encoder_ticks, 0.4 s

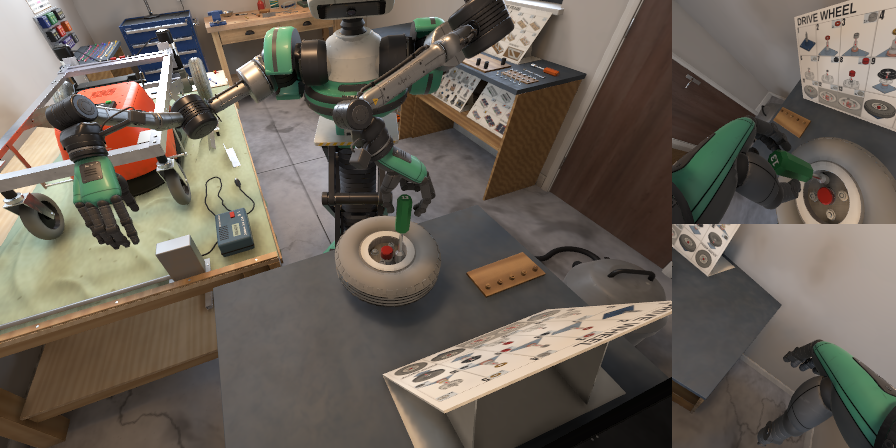R joints 64 51 -22 66 71 -87 -29, 584 -436 280, 0 0 -100, 89 46 0, 95, tips 15 -8 124, 21 102 126, 4 102 125, -12 103 122, -27 100 104. L joints 123 13 -123 81 102 -102 144, 512 120 256, 1 -1 -100, -2 -100 1, 39, tips 15 -20 124, 24 -74 125, 6 -73 125, -10 -40 66, -21 -39 60. Torso joints 319. Base. Camera 1016 49 690, -72 -11 -69, -8 99 -7
2774,2628,1803,2803,2851,1053,1715,95,15,-8,124,21,102,126,4,102,125,-12,103,122,-27,100,104,3450,2193,649,2969,3214,887,3688,39,15,-20,124,24,-74,125,6,-73,125,-10,-40,66,-21,-39,60,319,0,0,2048

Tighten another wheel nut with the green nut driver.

2775,2627,1802,2799,2851,1053,1714,95,15,-9,124,21,102,125,4,102,125,-12,103,122,-28,102,104,3447,2190,650,2960,3219,881,3691,37,15,-22,124,24,-72,125,6,-71,125,-10,-40,66,-21,-39,59,319,0,0,2048
